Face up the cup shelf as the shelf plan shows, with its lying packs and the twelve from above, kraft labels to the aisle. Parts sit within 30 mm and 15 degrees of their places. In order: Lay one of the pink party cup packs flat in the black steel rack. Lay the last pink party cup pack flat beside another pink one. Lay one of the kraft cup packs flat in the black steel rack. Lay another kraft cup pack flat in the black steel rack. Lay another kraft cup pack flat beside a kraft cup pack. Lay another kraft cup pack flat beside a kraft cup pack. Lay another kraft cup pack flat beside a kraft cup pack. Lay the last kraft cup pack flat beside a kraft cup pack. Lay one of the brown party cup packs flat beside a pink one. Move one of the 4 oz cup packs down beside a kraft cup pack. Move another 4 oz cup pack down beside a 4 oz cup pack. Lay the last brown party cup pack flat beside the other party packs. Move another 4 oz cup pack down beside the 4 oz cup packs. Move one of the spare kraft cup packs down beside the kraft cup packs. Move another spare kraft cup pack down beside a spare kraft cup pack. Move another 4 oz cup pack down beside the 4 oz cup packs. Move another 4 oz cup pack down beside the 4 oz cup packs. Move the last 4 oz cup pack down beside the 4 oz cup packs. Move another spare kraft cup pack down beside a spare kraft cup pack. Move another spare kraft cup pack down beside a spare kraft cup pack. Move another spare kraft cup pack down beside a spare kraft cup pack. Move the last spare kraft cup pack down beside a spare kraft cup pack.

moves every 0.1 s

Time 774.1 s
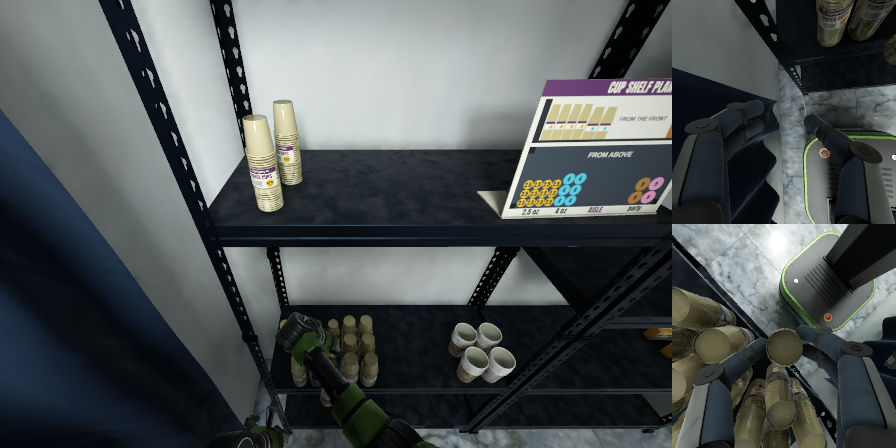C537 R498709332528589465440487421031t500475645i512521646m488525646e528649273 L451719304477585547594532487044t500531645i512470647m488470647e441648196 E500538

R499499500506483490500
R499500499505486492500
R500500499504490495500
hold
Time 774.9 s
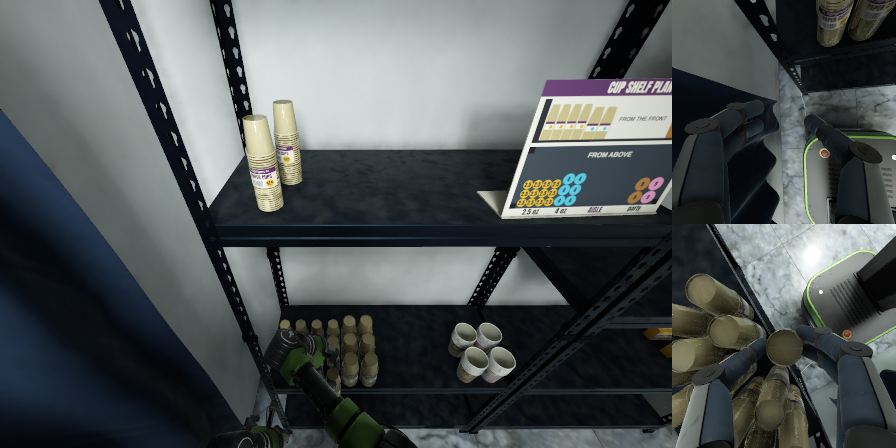C537 R498709333543587477456498410031t500475645i512521646m488525646e526650269 L451719304477585547594532487044t500531645i512470647m488470647e441648196 E500538

R500502505
R500505511500500499500
R500507517
R499506520500500499500
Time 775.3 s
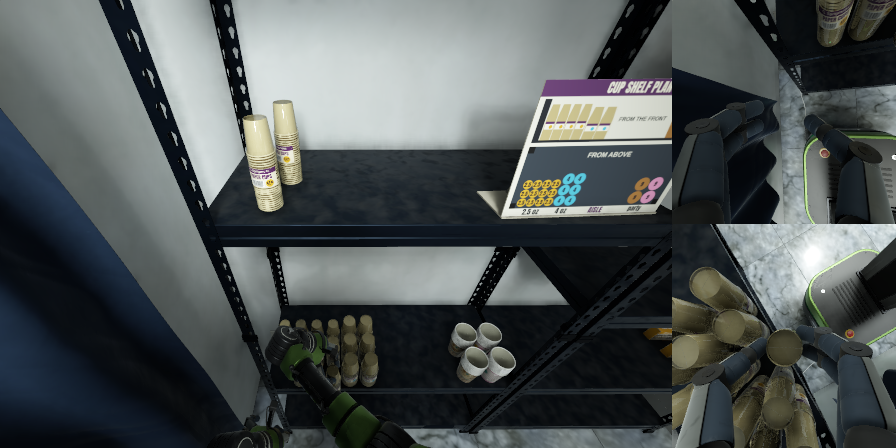C537 R498711336544587477456499410031t500475645i512521646m488525646e525649272 L451719304477585547594532487044t500531645i512470647m488470647e441648196 E500538

R500505521
R500505521
R501505519500500500500
R501504516500500500500
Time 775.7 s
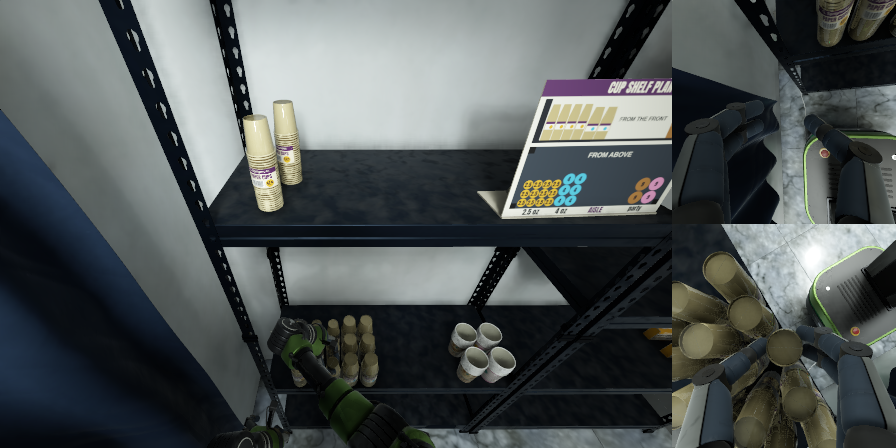C537 R498713344545586477456498410031t500475645i512521646m488525646e521645278 L451719304477585547594532487044t500531645i512470647m488470647e441648196 E500538

R501504513
R501505510
R500506506
R500506503t500510497i500492497m500491497
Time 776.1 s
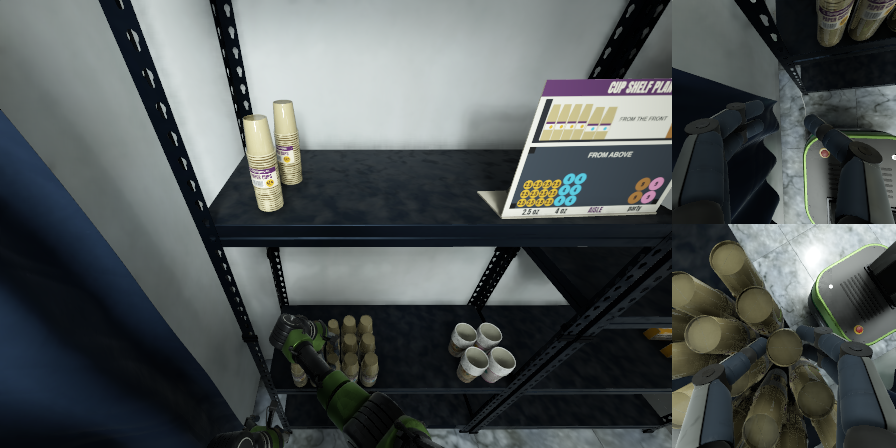C537 R498715347545586476456498410031t500475645i512521646m488525646e519642282 L451719304477585547594532487044t500531645i512470647m488470647e441648196 E500538

R501504500t500503499i500497499m500497499
Rt500499500i500501500m500501500
R501500499t500498500i500502500m500502500
Rt500497500i500503500m500503500
Rt500496500i500504500m500504500
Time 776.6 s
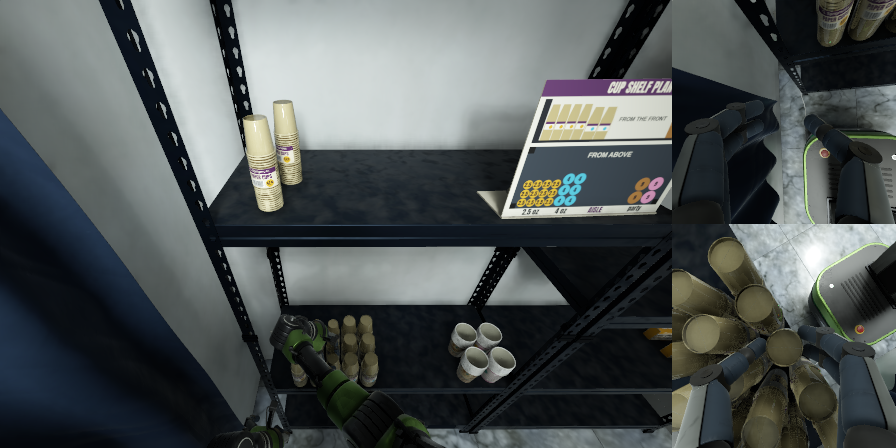C537 R498716348545586477456499410036t500472645i512524647m488528646e519642282 L451719304477585547594532487044t500531645i512470647m488470647e441648196 E500538

hold
Rm500501500
Rm500499500
hold
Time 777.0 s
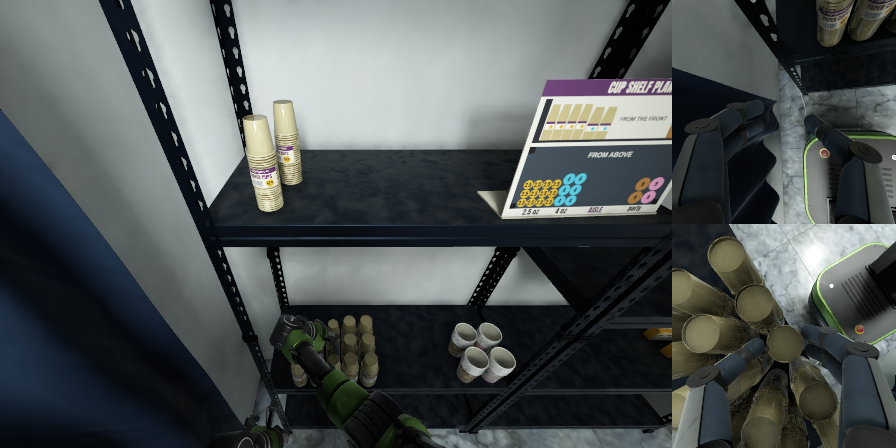C537 R498716347545586477456499410041t500469645i512527647m488530646e519642282 L451719304477585547594532487044t500531645i512470647m488470647e441648196 E500538

hold
R500492500
R500483500
R501474499
R502469498i500502500 L501498500t500505500i500496500m500495500
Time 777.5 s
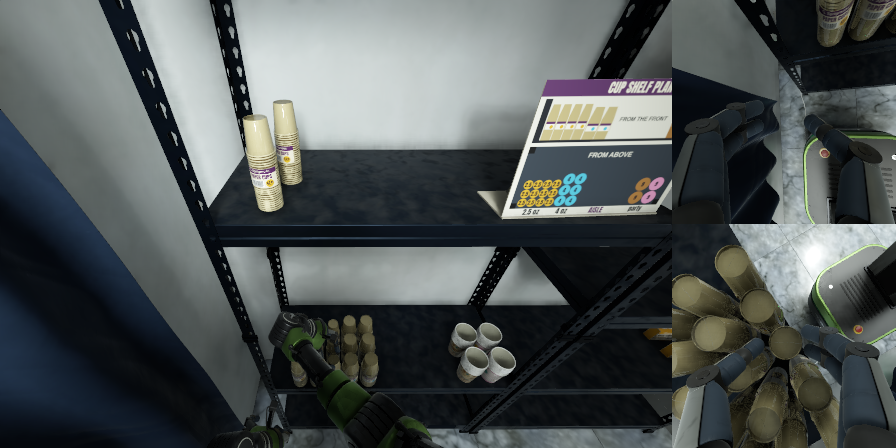C537 R498713348545586477456499410041t500469645i512527647m488529646e520643281 L451719304477585547594532487044t500531645i512470647m488470647e441648196 E500538

R508464496499501502500i500503500m500501500 L501488506501499500500t500506500i500494500m500494500
R517462493498503505500i500503500 L502477513501497501500
R533470485496505510500 L502465521502495501500
R548483477494507514500 L503457526502494501500
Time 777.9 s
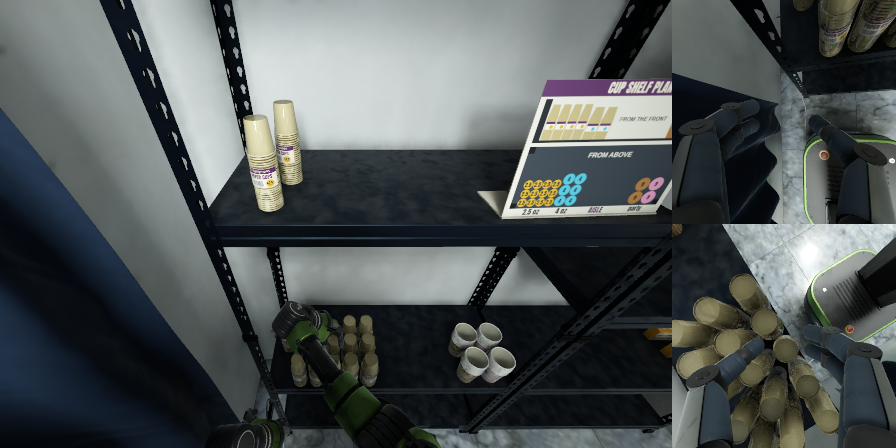C537 R502700346539588474454495411043t500469645i512530647m488530646e526647277 L451713308476585547594532490055t500537645i512465647m488465646e440649198 E500538

R556496469494507517500 L502451529503493501500
R557503464494507517500 L501448531503493501500
R550506462496506515500 L498448531503492501500
R541507463497505513500 L496449531503492501500
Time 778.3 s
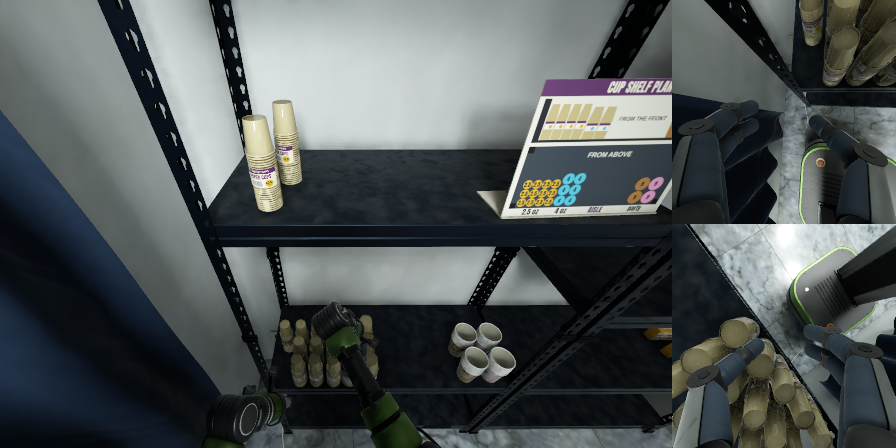C537 R518699336521592467450481416043t500469645i512530647m488530646e542656264 L451698317472583548594533498056t500537645i512464647m488464646e440653207 E500538

R532507466499504510500 L494451530502493500500
R525507469499503508500 L492454528502494500500
R520506471500502507500 L492461524502495499500
R518506471500502506500 L492469519502495499500
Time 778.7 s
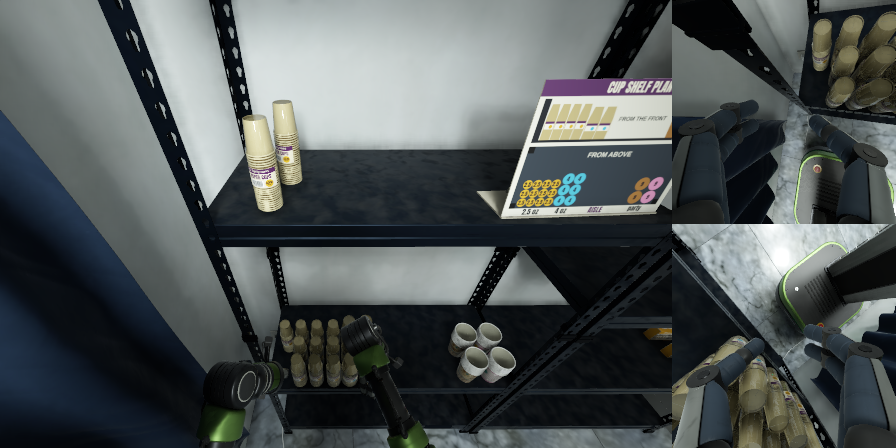C537 R529702324507593465449473419043t500469645i512530647m488530646e550659251 L449681328468582547594533507056t500537645i512464647m488464646e442657219 E500538

R518506469500502506500 L495481511
R519506465499503507500
R520508457499504509500
R522509449498504510500
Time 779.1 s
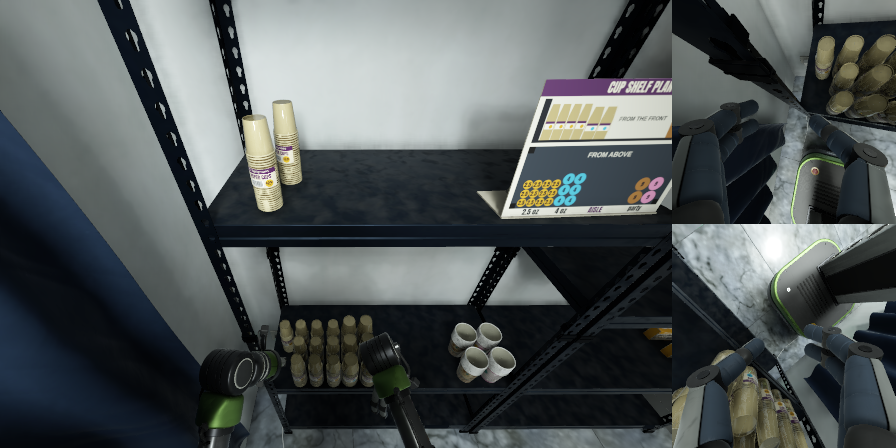C537 R535704312498593464449468420043t500469645i512530647m488530646e555659238 L448676331467582547594532510056t500537645i512464647m488464646e443658223 E500538

R521510442497505511500
R520510439495506512500
R517510438494506512500 L500499500
R514509440494506512500
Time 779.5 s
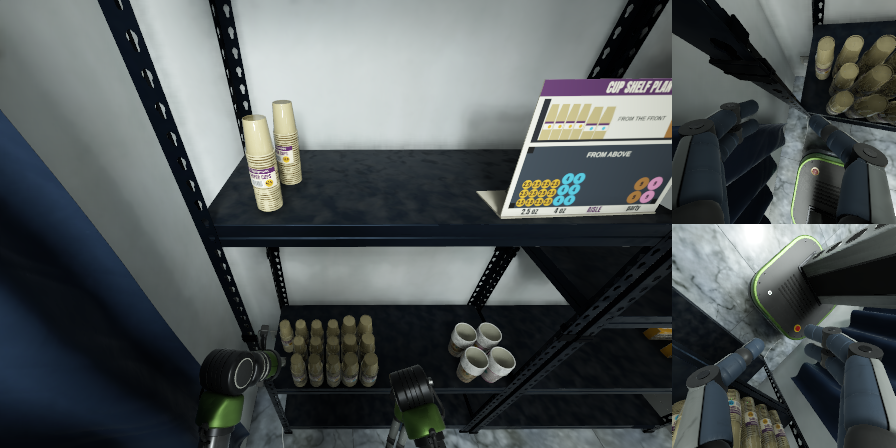C537 R541708293483590461449458425043t500469645i512530647m488530646e559656217 L447676331467582547594532510056t500537645i512464647m488464646e442658224 E500538

R510507448494505510500
R506506459495505508500
R503504474
hold
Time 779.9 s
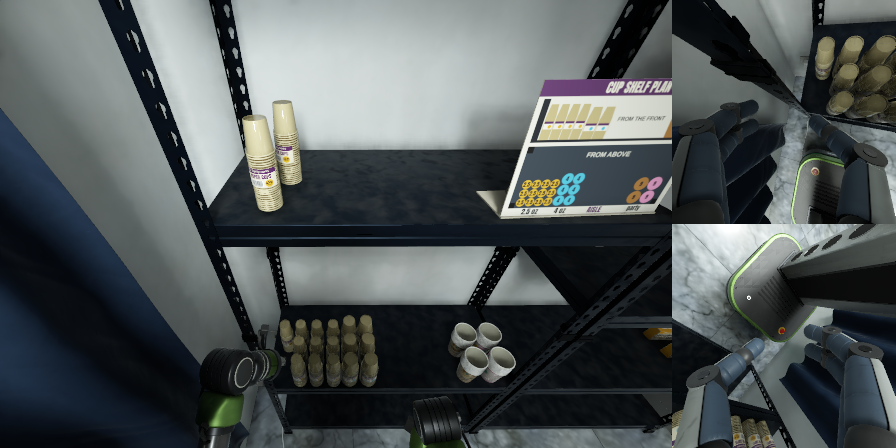C537 R543710279472586457449449430043t500469645i512530647m488530646e557652204 L447676332467582547594532510056t500537645i512464647m488464646e442658224 E500538

R501500495499500501500
hold
hold
hold
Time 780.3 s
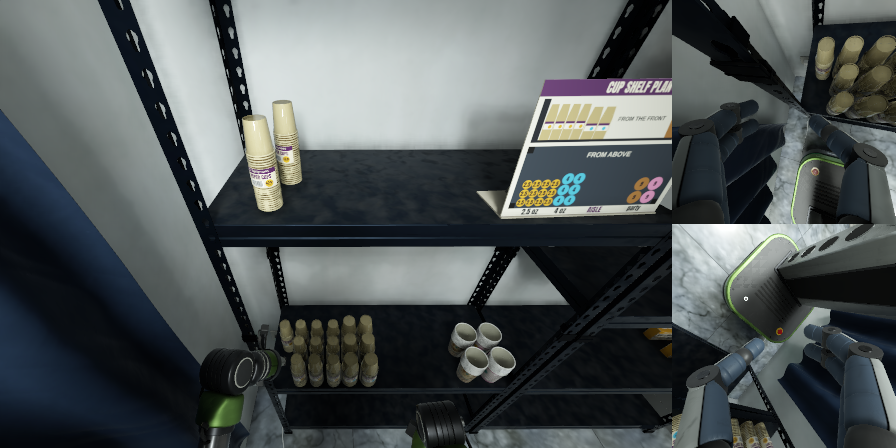C537 R544710276471585457450448431043t500469645i512530647m488530646e557651203 L447676332467582547594532510056t500537645i512464647m488464646e442658224 E500538

B499498500
B498493500
R500500500 B496485500
B493476500
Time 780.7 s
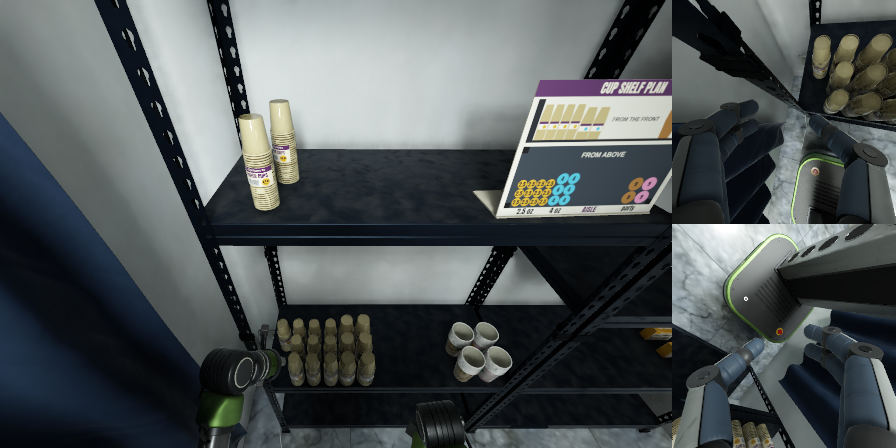C538 R548710277472585456451448430043t500469645i512530647m488530646e562651204 L450676330466582546594532512056t500537645i512464647m488464646e447658223 E500538

L503499498500500501500 B490468500
L503498498 B488461501
B486455501
B484450500
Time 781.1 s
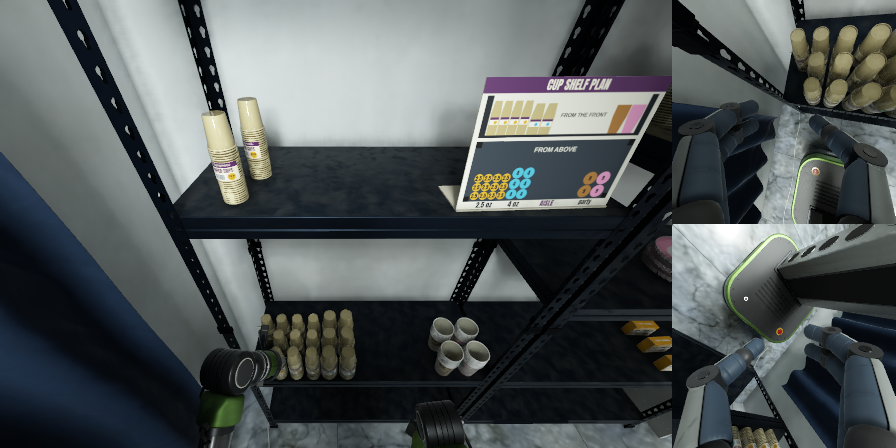C538 R547712277471585456451448431043t500469645i512530647m488530646e559654205 L450678331466582547594533511056t500537645i512464647m488464646e444660224 E500538

B483445500
B482440501
B481437501
B479434500
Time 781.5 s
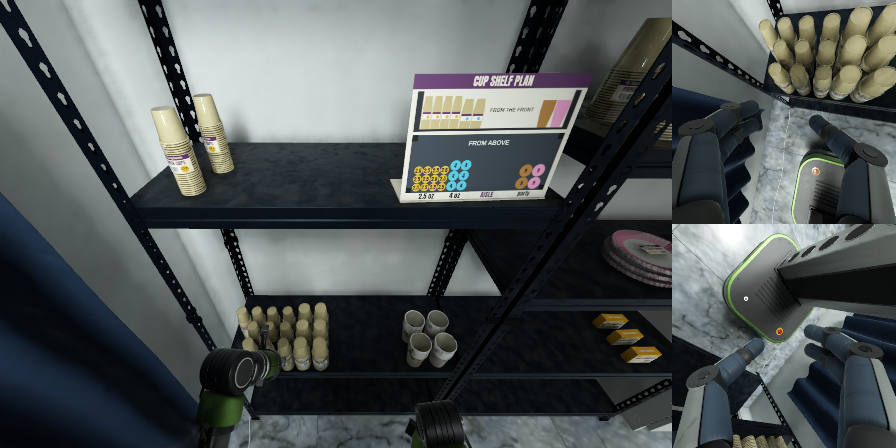C538 R548714277471585456450448431043t500469645i512530647m488530646e559655204 L451680331466582547594533511056t500537645i512464647m488464646e444662224 E500538

B479433500
B479432501
B479433501
B480434501
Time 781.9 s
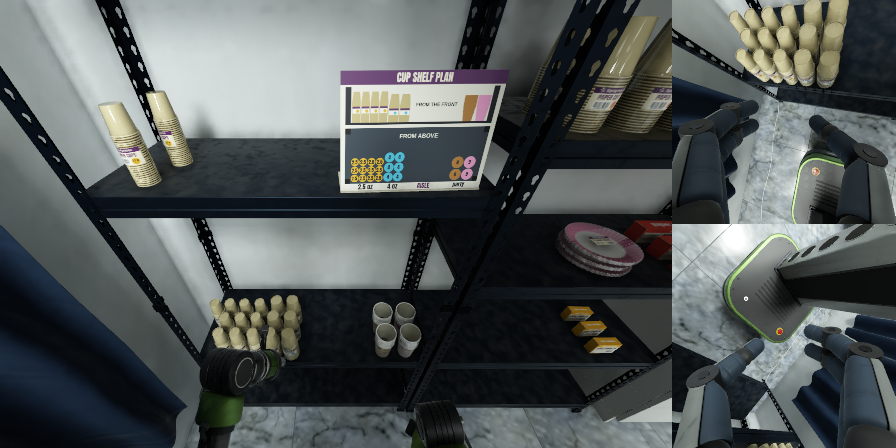C538 R547713276471585456451448431043t500469645i512530647m488530646e558654204 L450679329466582547594533511056t500537645i512464647m488464646e443661223 E500538

B481437500
B482440500
B483444500
B484450501
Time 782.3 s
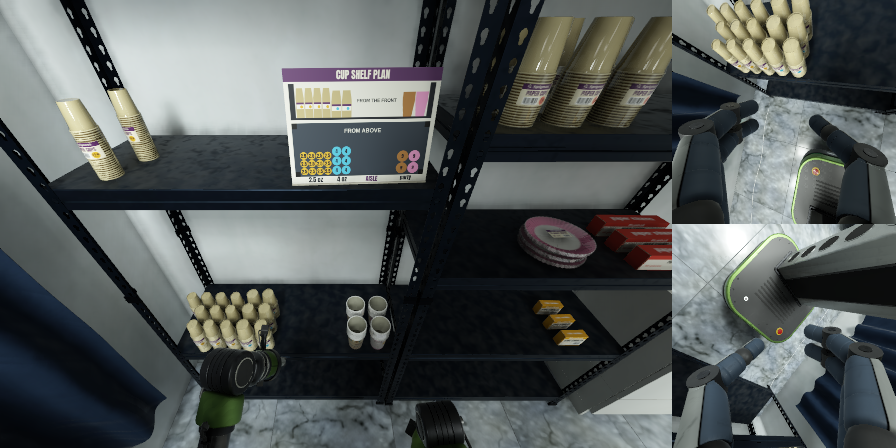C538 R544713280471585456451448431043t500469645i512530647m488530646e555655207 L447679333466582547594533511056t500537645i512464647m488464646e441661227 E500538

B486456501
B488462500
B491469500
B493477500
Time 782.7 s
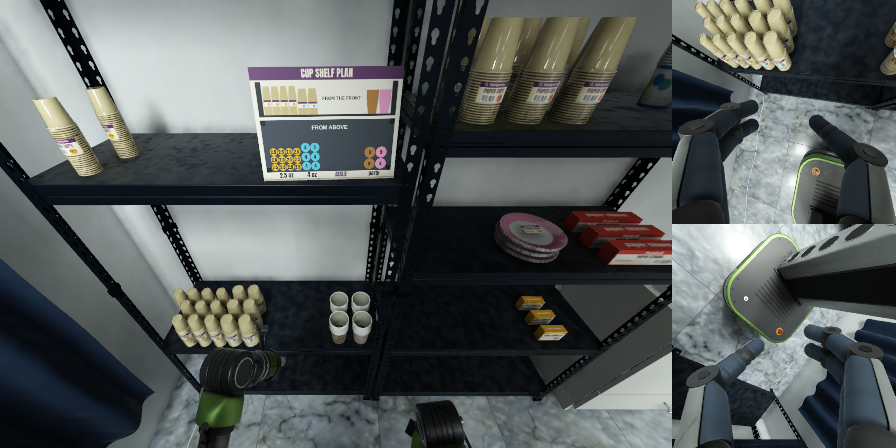C538 R548718276471585456451448431043t500469645i512530647m488530646e561659203 L451683329466581547594533511056t500537645i512464647m488464646e446665222 E500538

B495484500
hold
hold
hold
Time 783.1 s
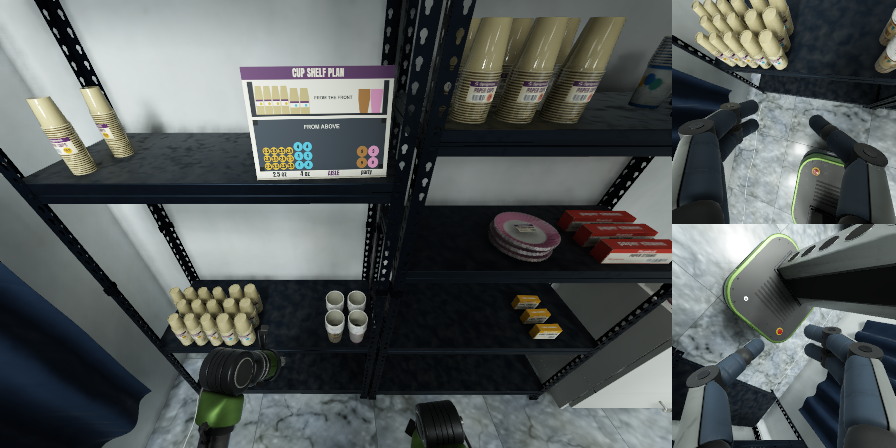C538 R541714282471585456450448431043t500469645i512530647m488530646e555655208 L445679336466582547594533510056t500537645i512464647m488464646e440661229 E500538

hold
hold
hold
L496488507501498500500
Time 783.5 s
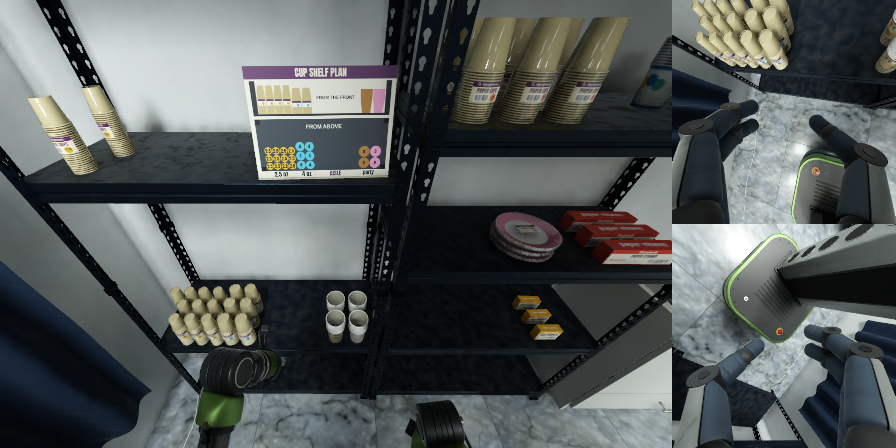C539 R545716275471585456450448431043t500469645i512530647m488530646e560657201 L449681329466582547594533511056t500537645i512464647m488464646e445663221 E500538

L490476515501497499500
L485466521502496498500
L482463523502495498500
L480462523503495498500
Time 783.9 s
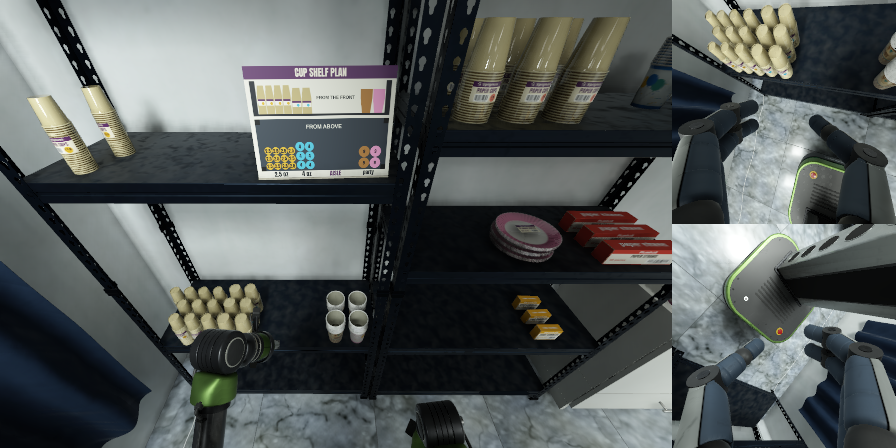C539 R545716275471585456450448431043t500469645i512530647m488530646e560657201 L444670336466581547594530516056t500537645i512464647m488464646e446664231 E500538

L479460522503495498500
L475457522504495497500
L471453522506494497500
L466449521508493497500
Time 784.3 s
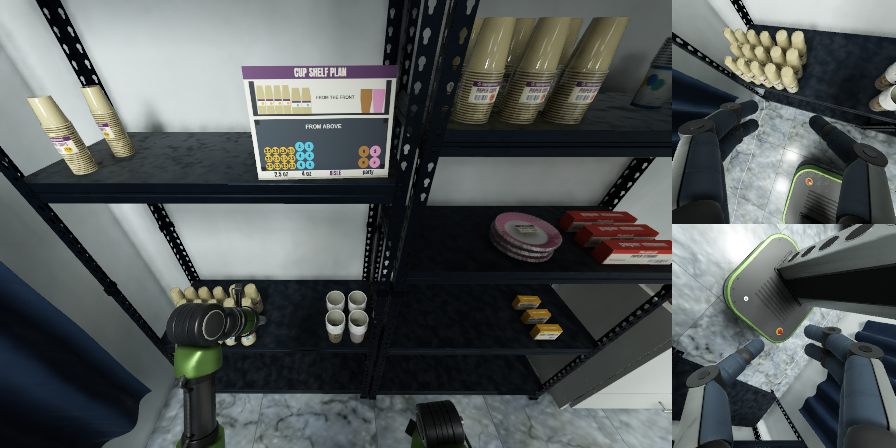C538 R542714282471585456450448431043t500469645i512530647m488530646e556655208 L433656350466580549594527522056t500537645i512464647m488464646e442663254 E500538

L463447519509492497500
L461446517510491497500
L461446515511491496500
L460445513512492496500
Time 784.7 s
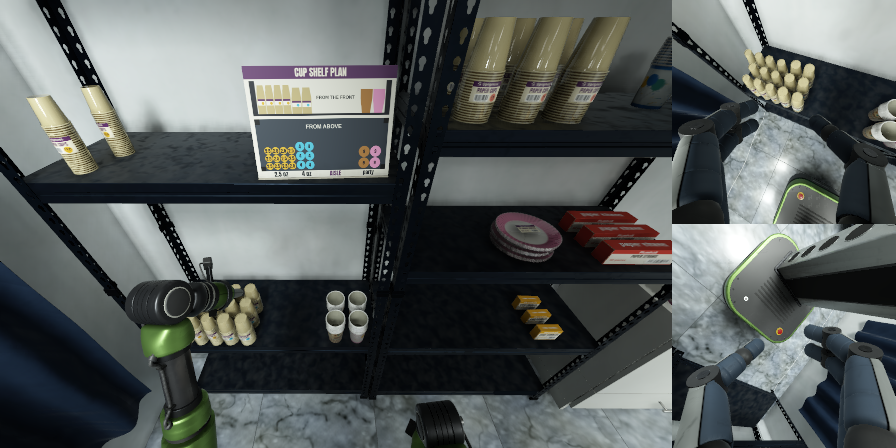C539 R545716274471585456450448431043t500469645i512530647m488530646e560657201 L423638350464576555592518535056t500537645i512464647m488464646e441662261 E500538

L460445511513492497500
L459445509513492497500
L460445509513491497500
L460444508512491497500
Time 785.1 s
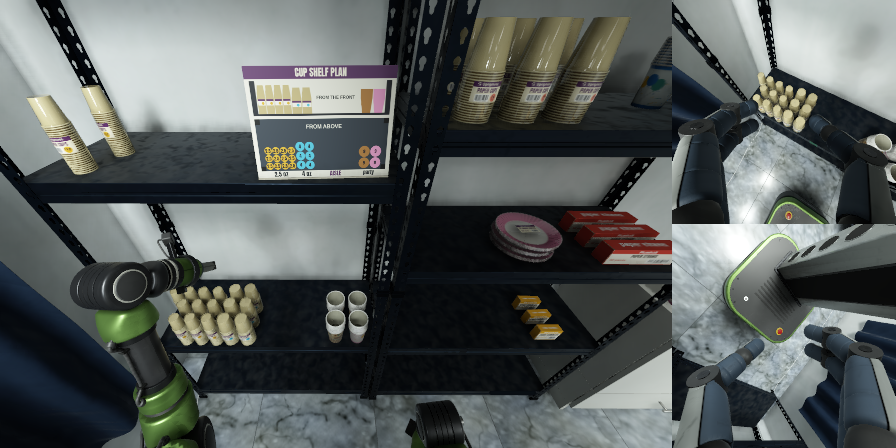C539 R545716274471585456450448431043t500469645i512530647m488530646e560657201 L409619354462569562589509546056t500537645i512464647m488464646e432657274 E500538

L461443507511492497500
L462443505510492497500
L462443504510492497500
L463442504509492498500
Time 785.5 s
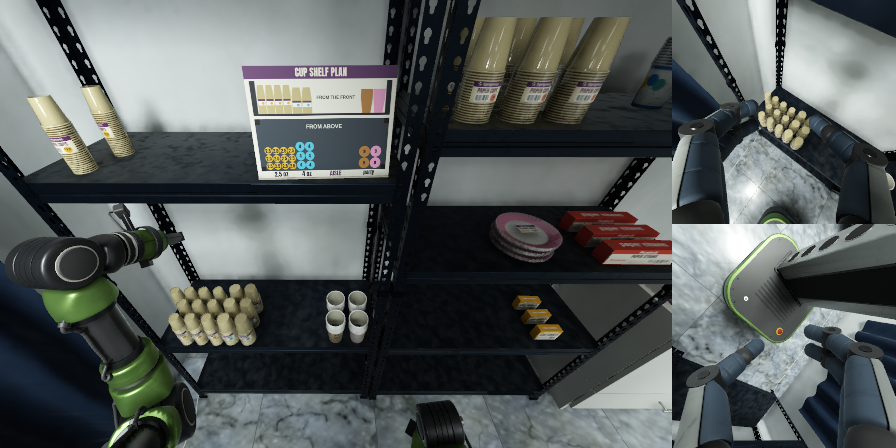C539 R545716274471585456450448431043t500469645i512530647m488530646e560657201 L396600356458563566584499554056t500537645i512464647m488464646e420648285 E500538

L463441504509493498500
L464440504508493498500
L465440505507493498500
L467440509505493498500
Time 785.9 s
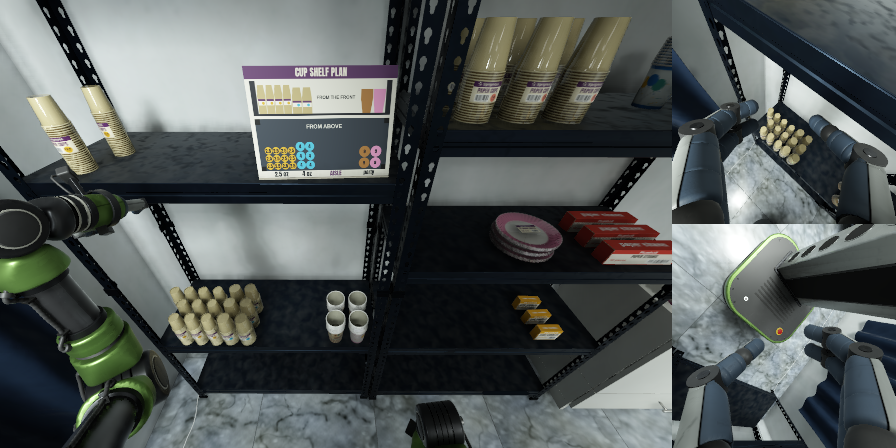C539 R546716274471585456450448431043t500469645i512530647m488530646e560657201 L383580358454558567579492561056t500537645i512464647m488464646e406635294 E500538

L468441513504493498500
L470441519502494498500
L471442525500494498500
L473443529497494498500
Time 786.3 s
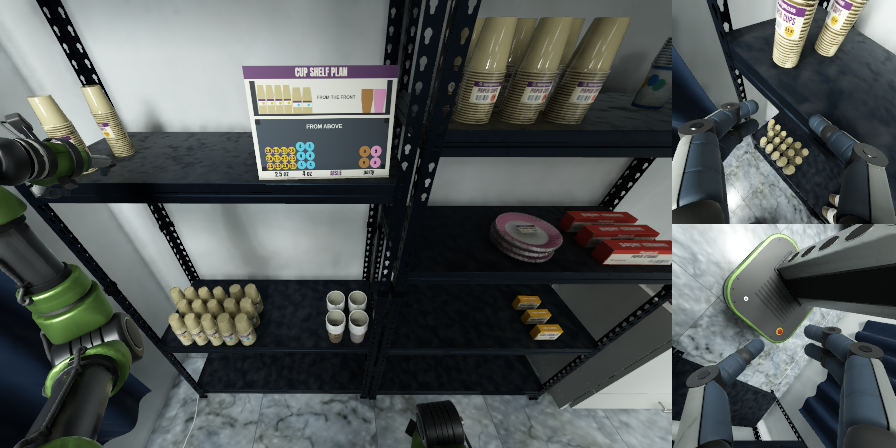C539 R546716274471585456450448431043t500469645i512530647m488530646e560657201 L372561365451559564574489566056t500537645i512464647m488464646e397617304 E500538

L476443532496494498500
L477443532494494499500
L479442532493494499500
L481442530492494500500
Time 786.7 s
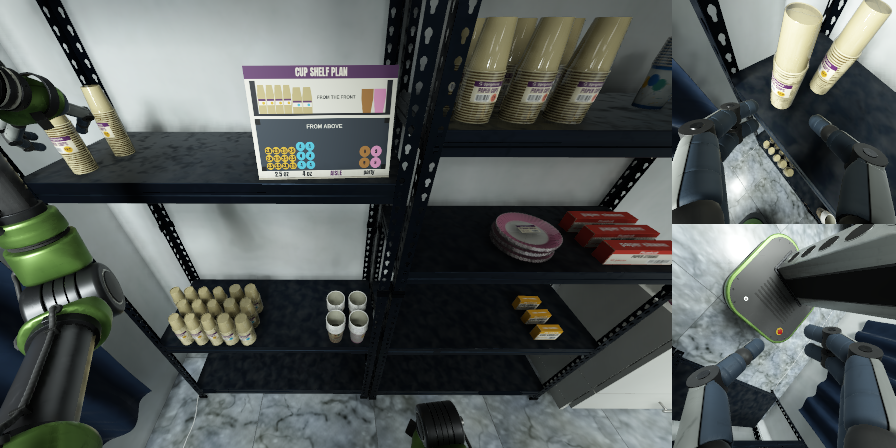C539 R546716274471585456450448431043t500469645i512530647m488530646e560657200 L364542376449565556569493572056t500537645i512464647m488464646e393593313 E500538

L483444528492494500500
L486451523492495500500
L490460518493496500500
L494474510
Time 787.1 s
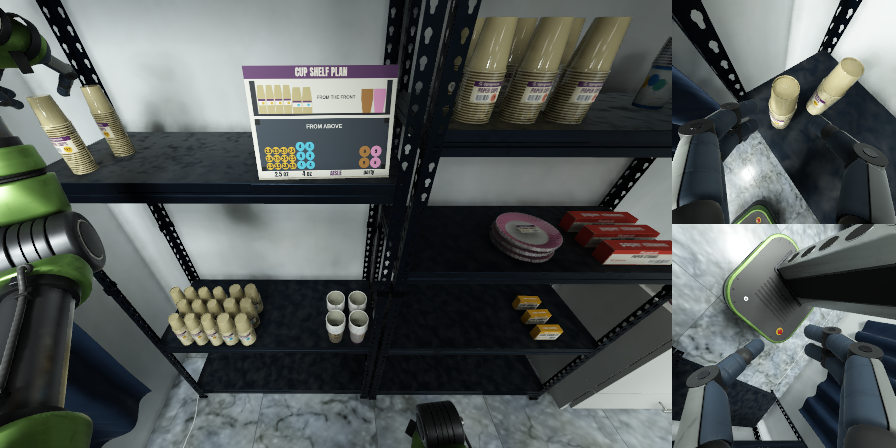C539 R546716274471585456450448431043t500469645i512530647m488530646e560657200 L359528383446570547565499576056t500537645i512464647m488464646e395569317 E500538

L498485505
L500494501
hold
L501499499500500500500
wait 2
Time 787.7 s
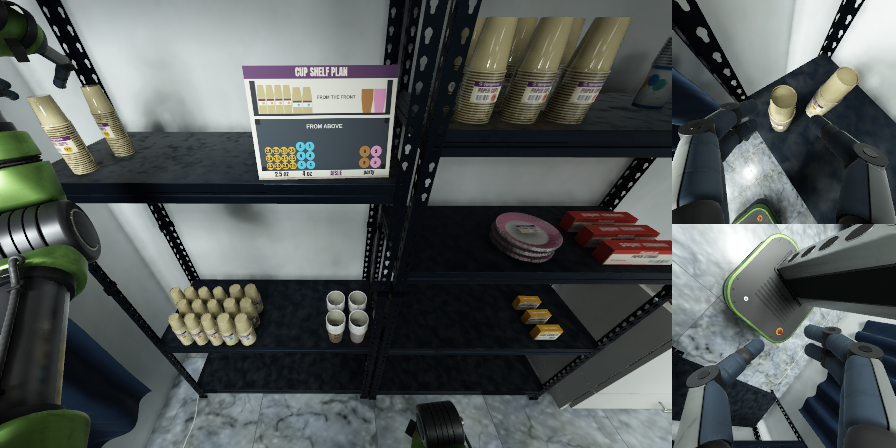C539 R546716274471585456450448431043t500469645i512530647m488530646e560657200 L358524385446571546565500576056t500537645i512464647m488464646e396564317 E500538

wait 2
L502499498
L503498498
hold
L503498498
hold
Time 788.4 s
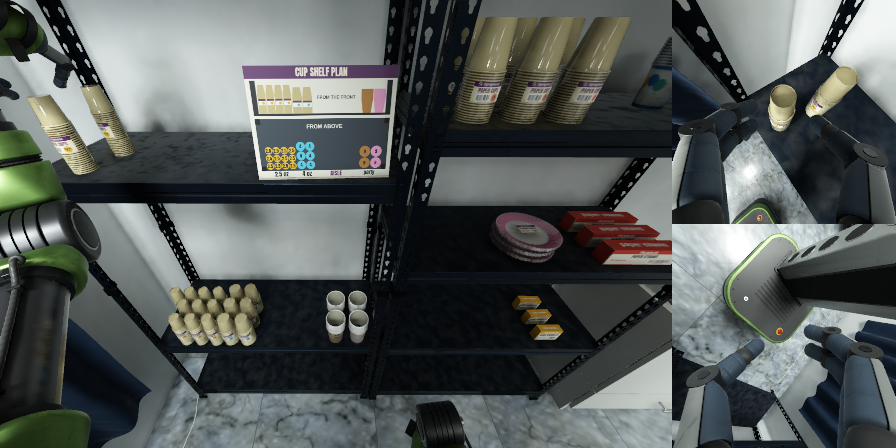C539 R546716274471585456450448431043t500469645i512530647m488530646e560657200 L358524385446571546565500576056t500537645i512464647m488464646e396564317 E500538

hold
hold
L497505502
L492511506
L487517509
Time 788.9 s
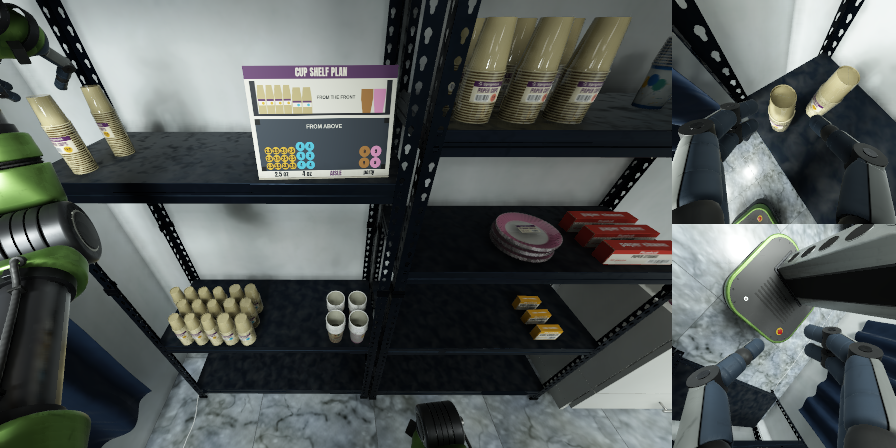C539 R546716274471585456450448431043t500469645i512530647m488530646e560657200 L357526386446571546565500576056t500537645i512464647m488464646e395565317 E500538

L486517510500499500500
L487516509
L490513508t500496500i500504500m500504500
L493511506t500495500i500505500m500505500
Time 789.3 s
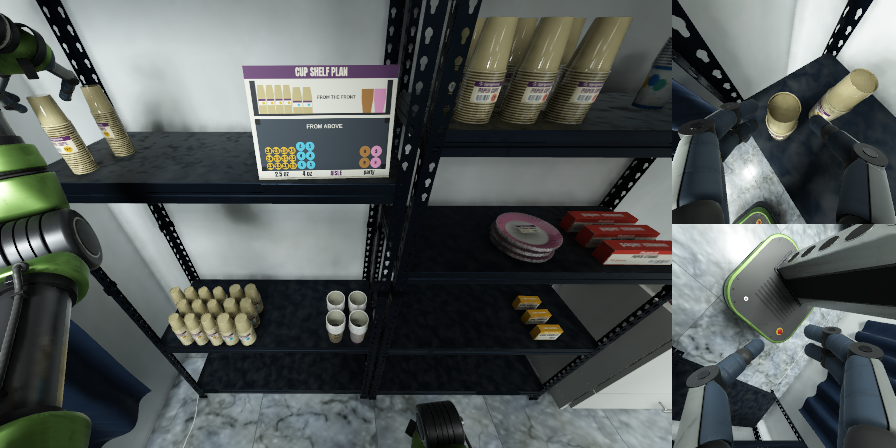C539 R546716274471585456450448431043t500469645i512530647m488530646e560657200 L353532389446571545564500577055t500537645i512465647m488465646e394568317 E500538

L495508504t500498500i500501500m500501500
L497504502t500494499i500505499m500505499
Lt500498500i500502500m500502500
Lt500492499i500507499m500507499
